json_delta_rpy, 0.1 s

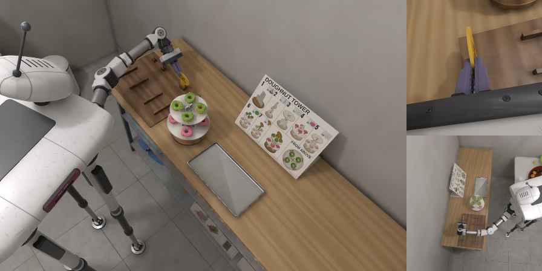R 847 -90 103, -30 -71 -64, -92 39 -1, 4. Base. Camera -143 -650 1247, 51 20 -84, 44 -89 6

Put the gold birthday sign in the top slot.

{"arm": {"position": {"x": -0.5, "y": -0.3, "z": 10.6}, "grip": 0.00}}
